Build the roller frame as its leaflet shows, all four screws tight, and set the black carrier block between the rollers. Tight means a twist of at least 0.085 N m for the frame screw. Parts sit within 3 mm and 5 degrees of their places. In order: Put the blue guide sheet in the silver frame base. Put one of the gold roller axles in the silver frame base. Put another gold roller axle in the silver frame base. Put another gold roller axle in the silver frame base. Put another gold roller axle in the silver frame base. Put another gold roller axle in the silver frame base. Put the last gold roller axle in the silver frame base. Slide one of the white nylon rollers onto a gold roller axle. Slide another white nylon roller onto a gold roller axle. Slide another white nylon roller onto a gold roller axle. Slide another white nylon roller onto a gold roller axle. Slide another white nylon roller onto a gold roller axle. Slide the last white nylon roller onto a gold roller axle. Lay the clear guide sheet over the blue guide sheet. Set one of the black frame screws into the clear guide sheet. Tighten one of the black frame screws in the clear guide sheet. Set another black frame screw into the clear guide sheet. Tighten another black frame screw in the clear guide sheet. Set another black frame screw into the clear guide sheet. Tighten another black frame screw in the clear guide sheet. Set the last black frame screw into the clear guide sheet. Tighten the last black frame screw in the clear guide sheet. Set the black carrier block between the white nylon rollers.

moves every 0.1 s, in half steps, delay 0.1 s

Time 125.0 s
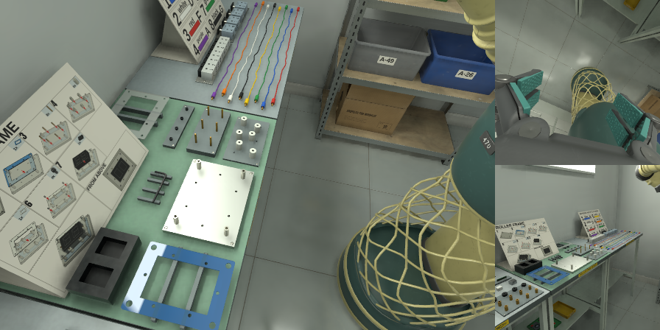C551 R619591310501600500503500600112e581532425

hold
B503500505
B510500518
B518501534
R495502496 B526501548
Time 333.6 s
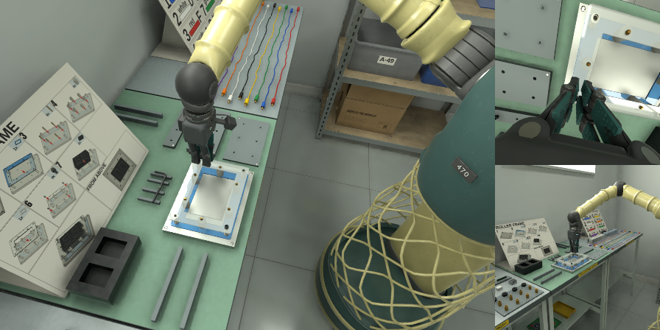C551 R479661384501600499469500405008e535556480

R500498500500500500500
hold
hold
R499498497500510500500
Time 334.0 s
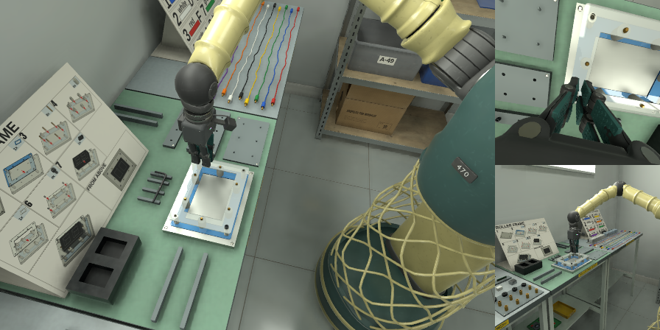C551 R479661384501600500468500405008e535556479

R499498497500526500500
R497498497502534501500
R497498497502536501500
R497498497499538502500
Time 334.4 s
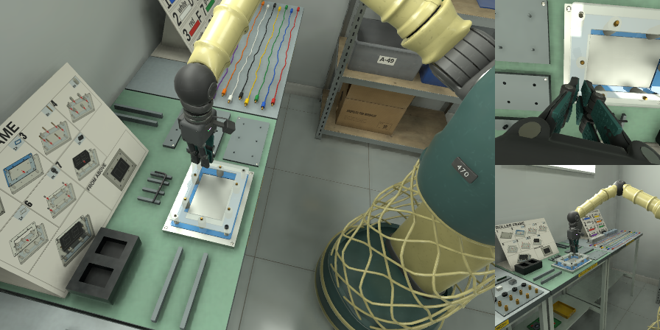C551 R479661383502600500450501413008e535554478

R497498497499538502500
R497498497502536501500
R497498497502536501500
R497498497500530500500e500498496
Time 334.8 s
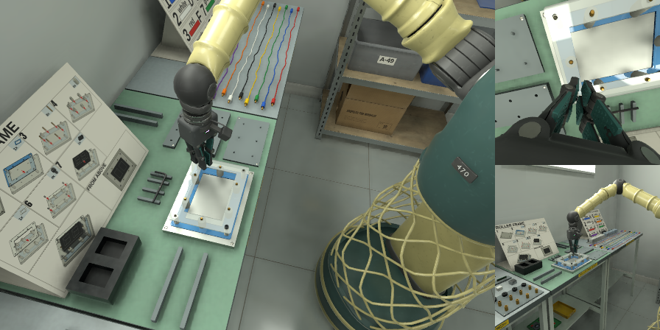C551 R478661383501600500430501428008e535552476

R498498499500520500500
R498500499500514500500
R500500500500498500500
hold
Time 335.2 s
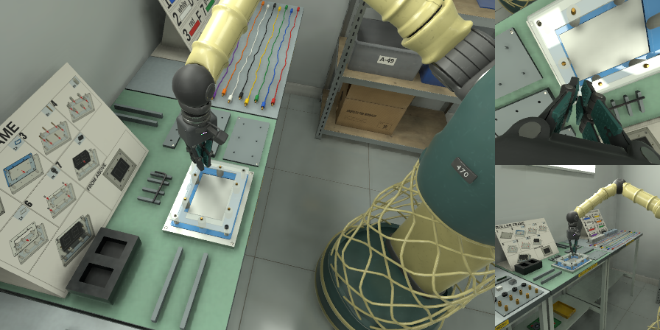C551 R478661382502600499419501441008e535552476

hold
hold
hold
R499500497502514501500
R499500497502530501500
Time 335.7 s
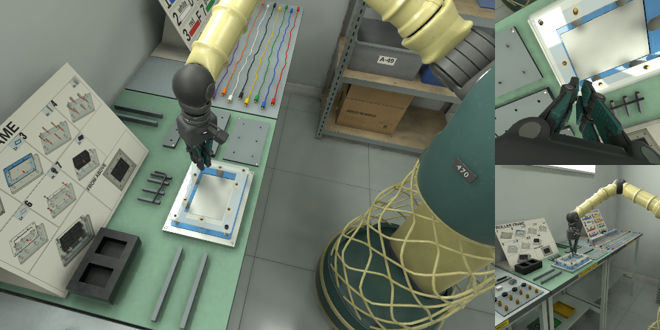C551 R478661382501600499420501440008e535552475

R497500497502538501500
R497500497502538501500
R496500498500536500500
R498500499500534500500
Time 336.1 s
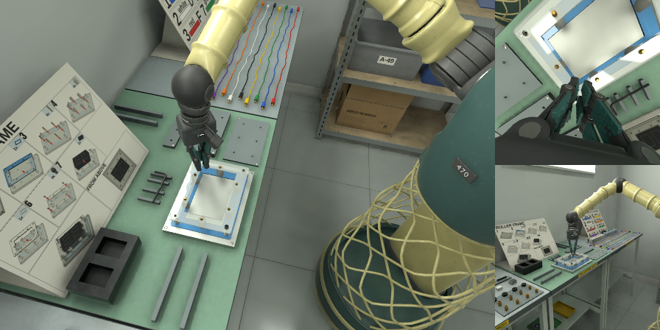C551 R477661382501600500408501461008e535550473

R498500499499522502500
hold
hold
R501500498500500500514
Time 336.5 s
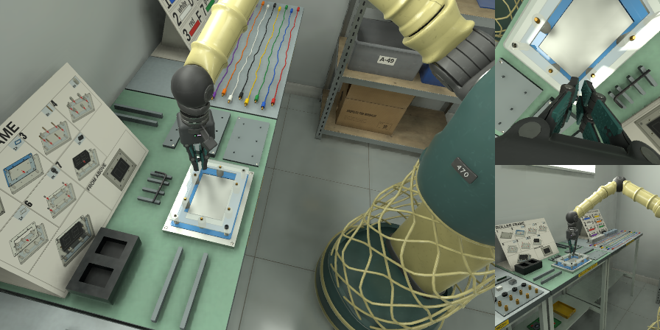C551 R477661382500600500403500476008e535548472

R501500498500500500512
hold
hold
hold
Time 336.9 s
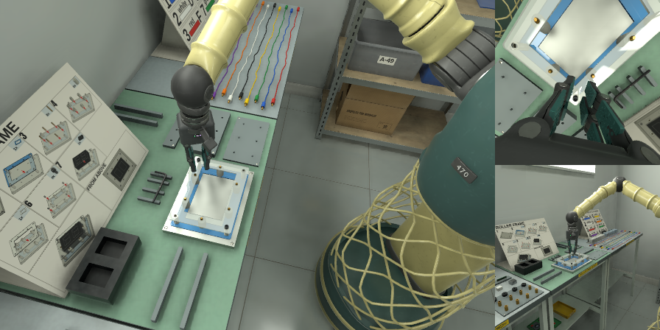C551 R477661382501600500403500476021e535548472

hold
R499484502
R499472508500496500500
R496474524500474500500
R491484540500450500500
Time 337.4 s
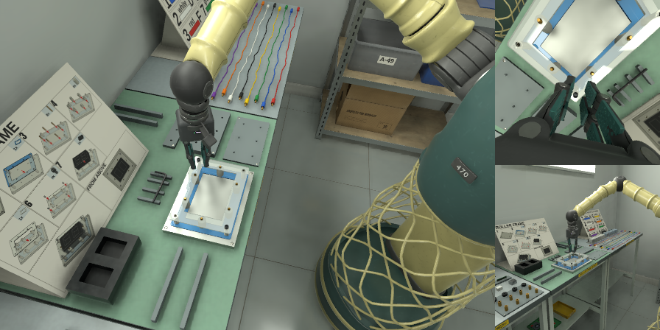C551 R477658383501600500404500472021e537548475

R491494546500428500500e509540554
R492500544500412500500e508552558
R492500544500406500500e511544550
R491498546500406500500e514534543
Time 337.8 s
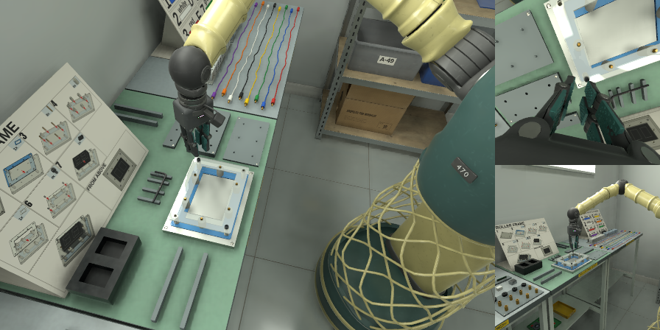C551 R475656392501600500429500430021e538555485

R491498546500406500500e515530541
R489500545500408500500e514528539
R488500547500408500500e513526534
R485500546500408500500e514526532
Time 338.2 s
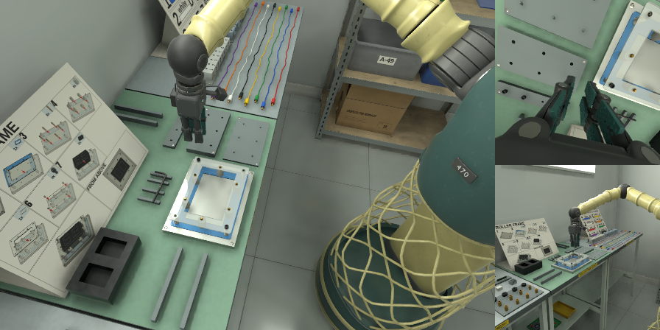C551 R472656404501600500501500400021e543563496

R485500544500408500500e513526530
R484500543500410500500e512524527
R481498544502410501500
R479498543500410500500
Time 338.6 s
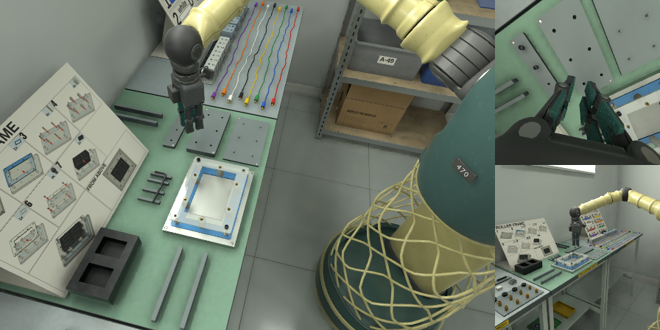C551 R469656413501600500559499419021e545568501

R481500540500408500500
R479500539500410500500
R478498536500410500500
R478498536500408500500
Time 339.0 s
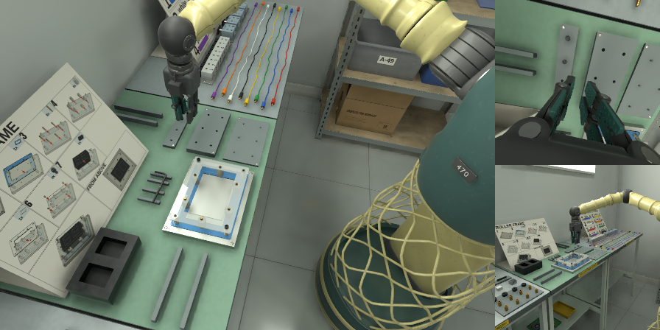C551 R464656422501600500597499476021e547572505

R478500536500408500500
R479502534499410502500
R480506531499410502500
R482520521500408500500
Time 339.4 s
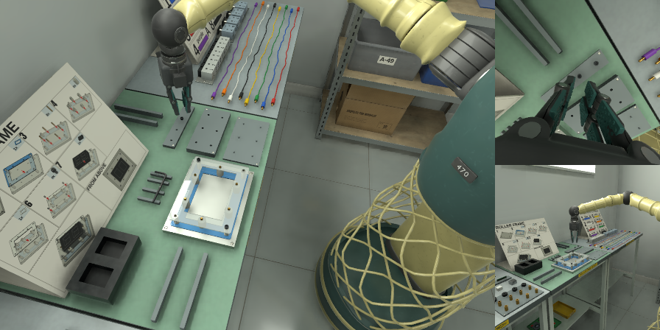C551 R459657431501600500590499544021e548575508

R485536515502406501500e492524499
R491540507502416501500
R496532498500430500500
R500516496499456502500
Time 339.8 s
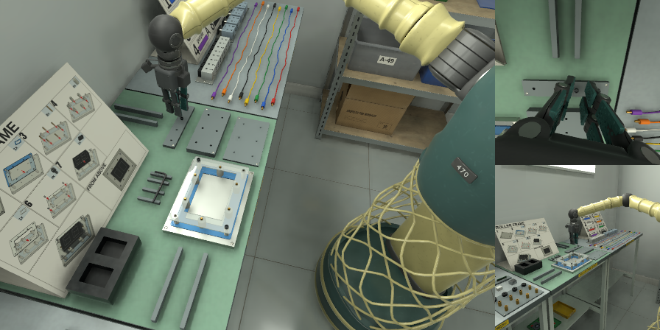C551 R456663435501600500541499591021e547579508

R502506496499484502500
R501500498500498500500
hold
hold
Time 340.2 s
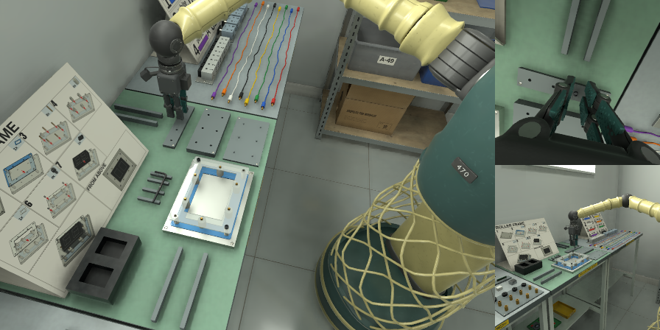C551 R455666434501600500523500597021e546580507

R503504499
R503514499
R500520500
R500518500
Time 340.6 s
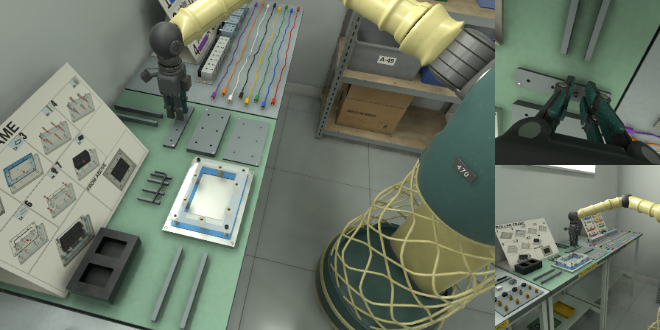C551 R456667434501600500523500597021e546580507

R501510498
hold
hold
R501498498500500500479
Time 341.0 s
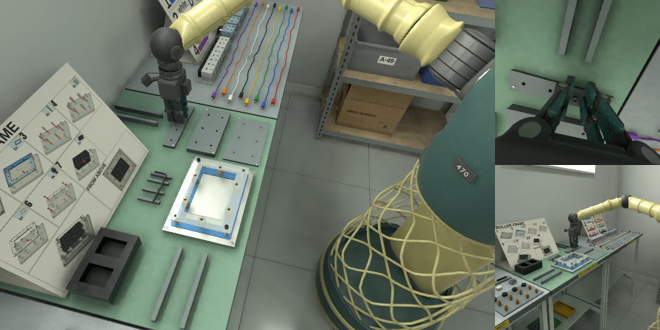C551 R455670434501600500523500597021e546581507

hold
hold
hold
hold
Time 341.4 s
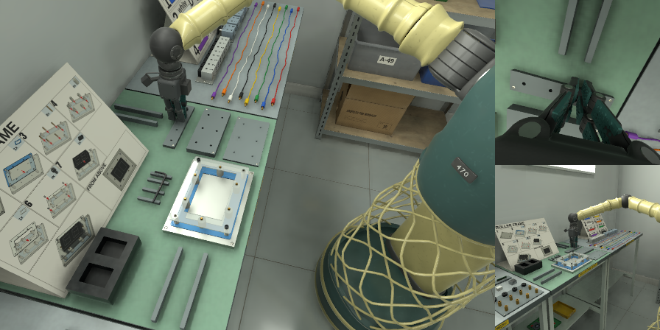C551 R455670434501600500523500597008e546581507

hold
R502484501
R502466501
R503438499
R505422493500498500500
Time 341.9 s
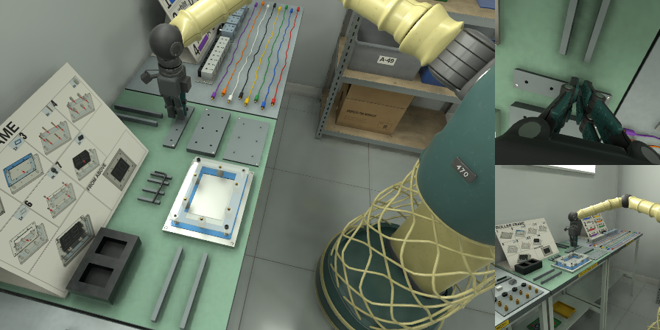C551 R455667434501600500523500597008e546580507

R524438469500490500500
R546464444500480500500
R560484426501474498500
R567494420501470498500
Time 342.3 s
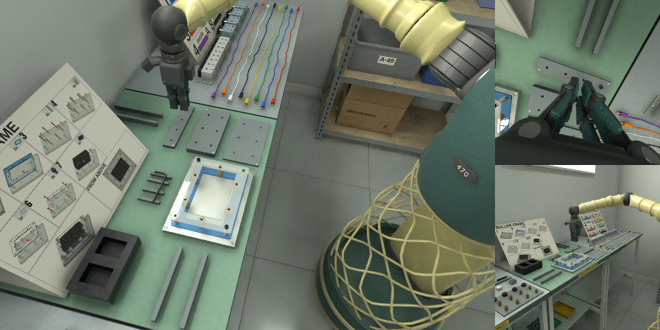C551 R461654428500600500515500599008e548576508

R571500417500468500500
R569500417498470499500e487494484
R569498417499470497500e482496477
R569500417499470497500
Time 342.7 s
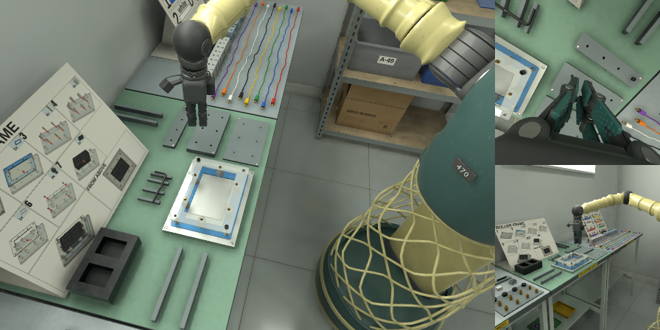C551 R477653408500600500489500599008e545573503

R570500415498468499500
R571500417500468500500
R569500417500470500500
R565502421498472499500
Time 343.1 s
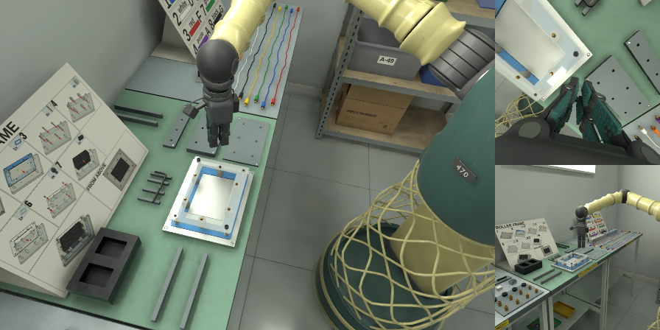C551 R491653392500600500468500595008e541570498

R554506436498476499500
R540510454498482499500
R523516473499490497500
R507522488
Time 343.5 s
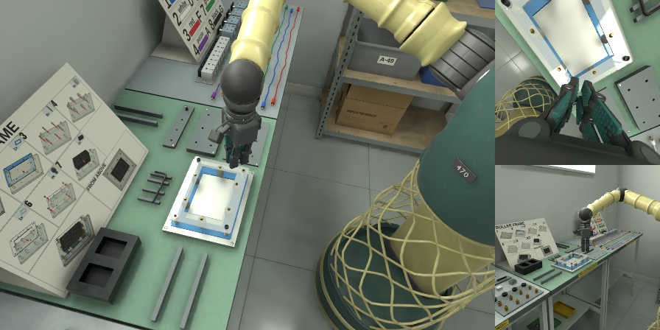C551 R503655377501600500451500587008e536567488

R501516498
hold
R501498498499500502500
R501498498
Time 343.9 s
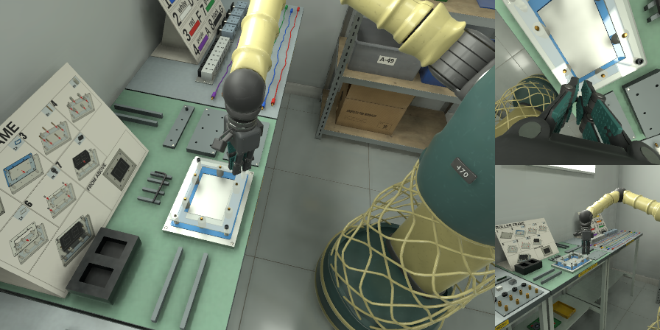C551 R504658376501600500451501587008e535568488

hold
hold
R502502501
R503506499
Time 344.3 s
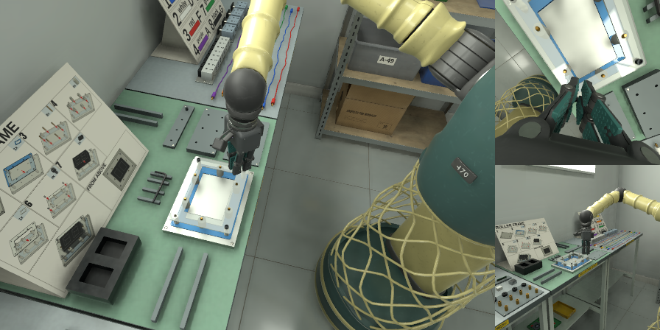C551 R504658376501600500450501587008e535568488

R503508499
R501508498
R500508500
R500508500
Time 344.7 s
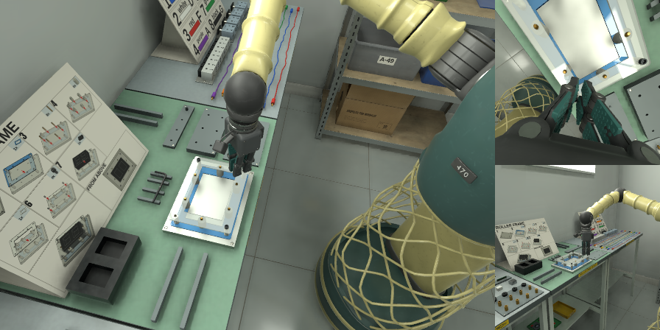C551 R504660376501600500450501587008e535569488

hold
hold
hold
R499498502500526500500
R498498504500554500500
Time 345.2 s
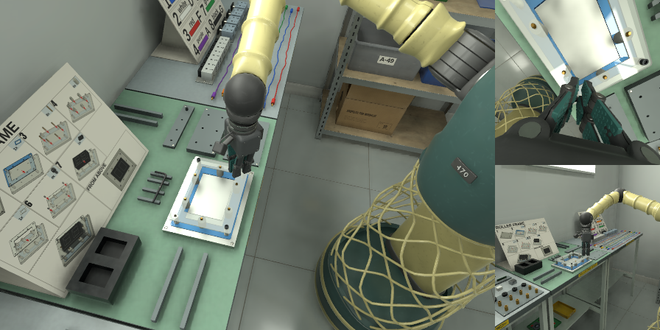C551 R504661376501600500450501587008e535569488

R499498506500578500500e503498503
R500498509501594498500
R502498510501602498500
R505498509502602501500
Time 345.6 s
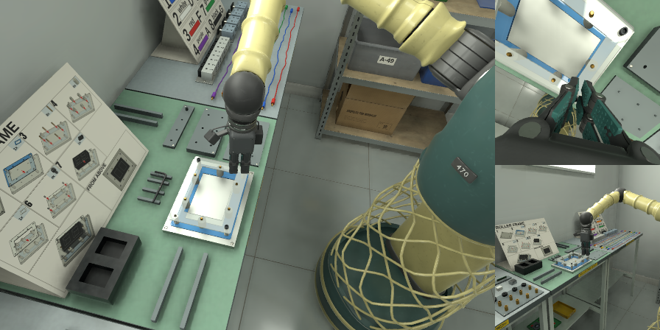C551 R503661378501600499505500600008e536568489

R506498507502600501500
R508498508501598498500
R508498506501598498500e507494505
R509498504500598500500e506494502
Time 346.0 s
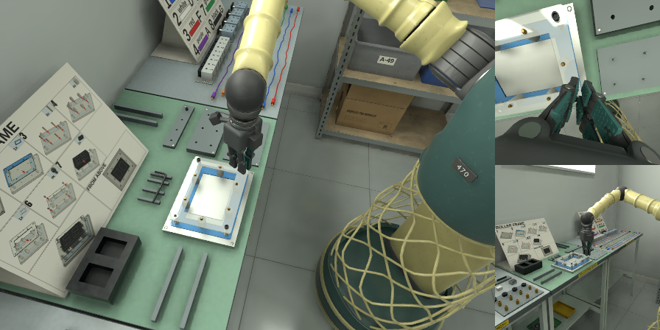C551 R504661380501600500573500568008e537565489

R510498502500598500500e504488500
R512498498500598500500e503486497
R512498498500596500500
R511498496501598498500
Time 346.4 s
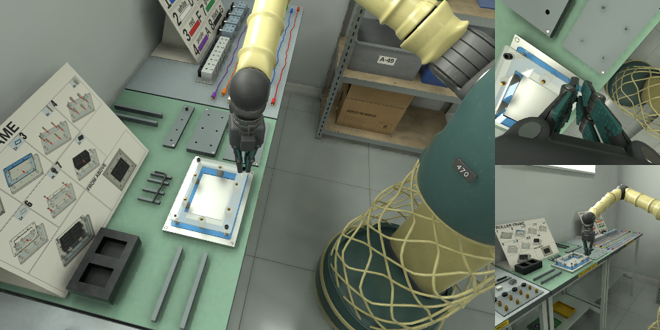C551 R507661381500600500600500490008e539562490

R509498493501598498500
R508498492500598500500
R507498490500596500500e500484489
R507498490500596500500e498486488
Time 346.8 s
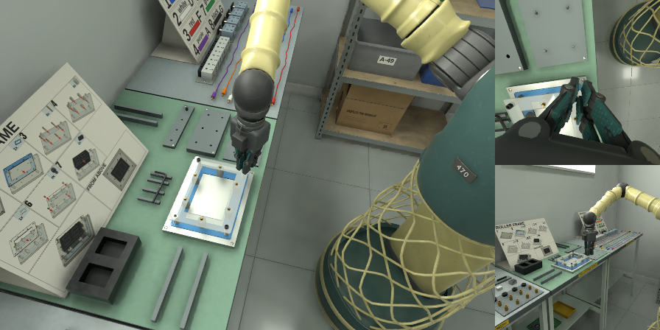C551 R509661380501600500573499431008e539558488

R505498489500598500500
R503498488500598500500
R501498487500600500500
R498498488500602500500
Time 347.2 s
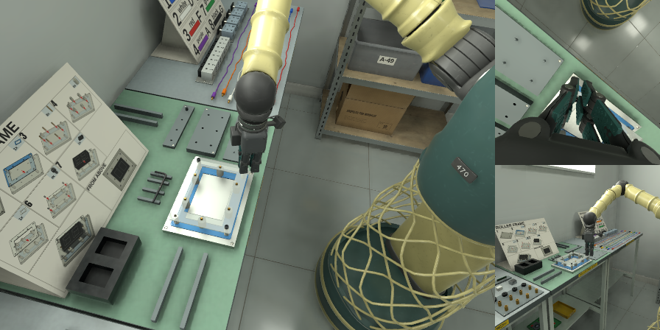C551 R510661378501600500507500400008e539554484

R496498489502600501500e499478478
R494498489502602501500
R493498491500602500500
R492498494500602500500
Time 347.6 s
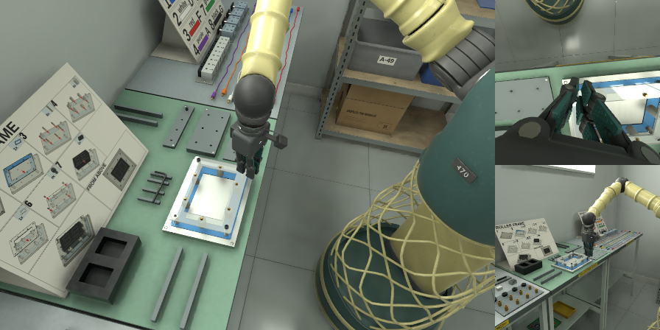C551 R509661376501600500427501432008e538547478

R492498494502596501500
R493498497502580501500
R494498498502560501500e503484488
R498498499502530501500
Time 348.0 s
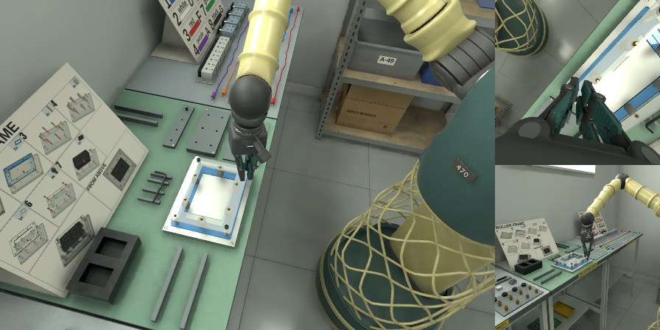C551 R507661375501600500400501492008e539542474

hold
R500498500499502502500
hold
hold
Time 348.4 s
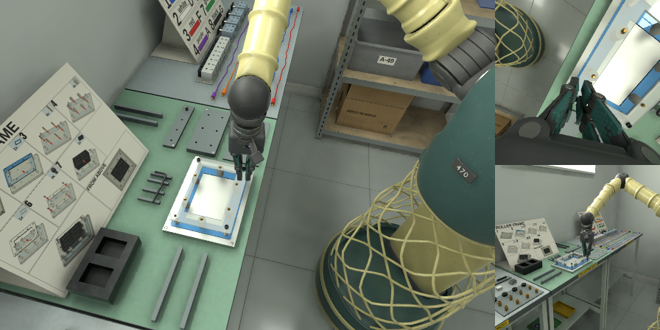C551 R506661375501600500400501501008e539542474

R501498498500498500515
R501498498500498500510
hold
hold
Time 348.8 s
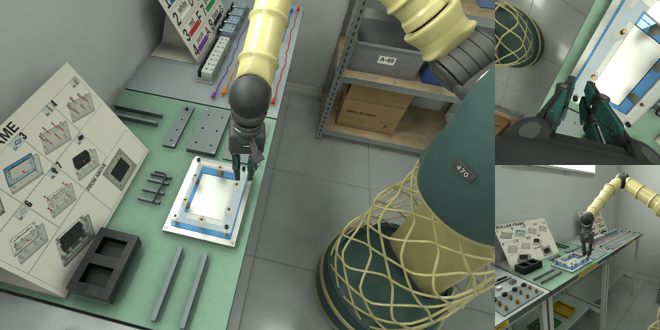C551 R506660375501600499400501500019e539542474

R502500501500492500500
R504498500500470500500
R506496501500444500500
R507498503500418500500
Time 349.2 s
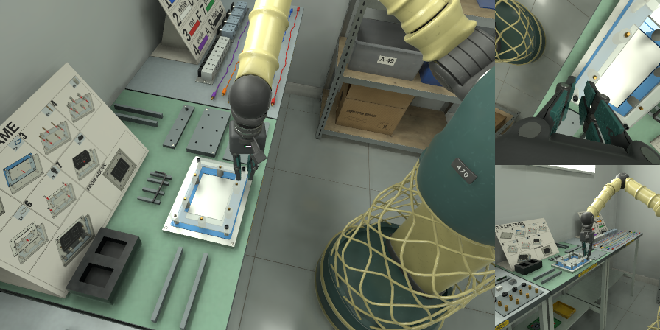C551 R507660375501600499401501489018e539543474

R509500504500404500500
R510500507500398500500
R508500508500398500500e497532527
R506500507500398500500
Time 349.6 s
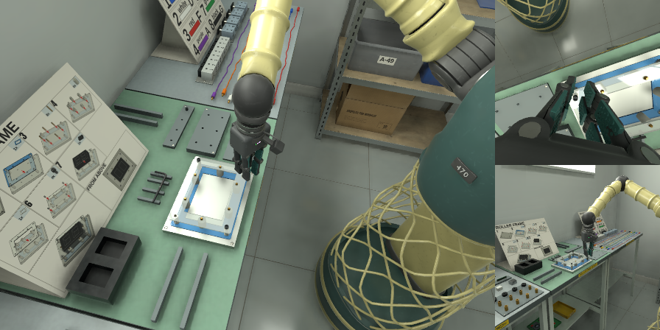C551 R509660376501600500431501428018e539548479

R504502511500398500500
R502500510500400500500
R500500509500402500500
R499500508498402499500
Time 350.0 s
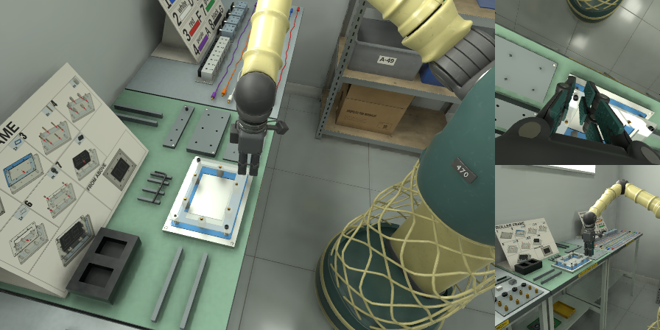C551 R509660378501600500511500401018e539554485

R496500509498402499500e501528522
R494500508500402500500e499526517
R493500506500402500500e499520513
R492500503500402500500e499520513
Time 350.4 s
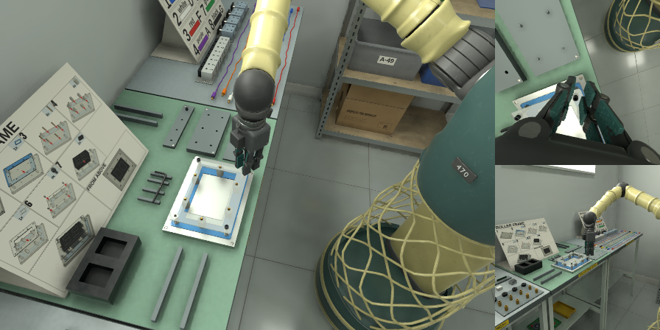C551 R508660380501600500576499435018e539560488

R492498503500402500500
R492500503500402500500
R490500498500404500500
R491500496500402500500
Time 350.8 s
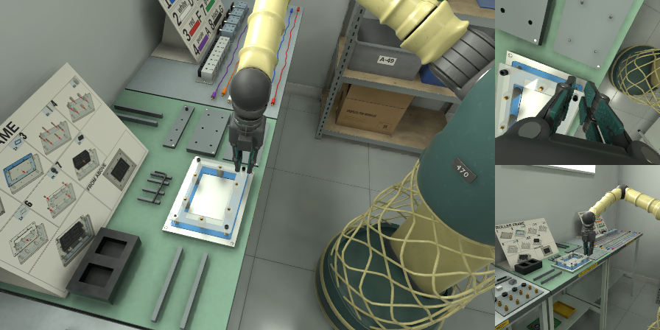C551 R507660381501600500600499495018e538562490

R491500496500402500500
R492500494498402499500
R492500492498404499500e494518499
R495500491500402500500e493514497
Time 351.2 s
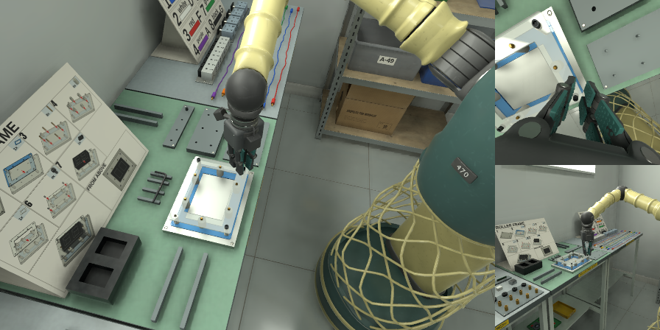C551 R504660380501600500570499572018e537566489

R498500490499400502500e493510495
R498498488499398502500e493510495
R500498489500398500500e493510495
R500500489500406500500e493510495
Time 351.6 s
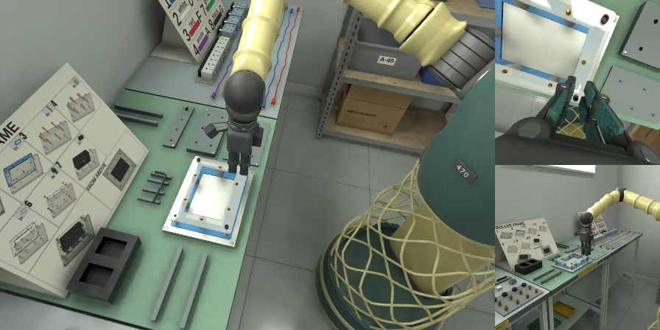C551 R504660378501600500500500600018e535568488

R501502492500422500500e494510498
R502500494500446500482
R503498497500474500500
hold
